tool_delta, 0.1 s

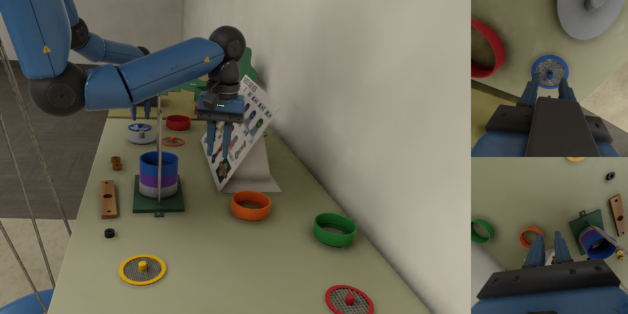R -9 319 798, -1 100 0, -100 -1 6, 22. L -324 464 1440, 0 100 0, -86 0 -51, 42. Base. Camera 513, 4 38 92, 100 -9 0

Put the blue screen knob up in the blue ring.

R500500500 L500500519501500499500 B500500500
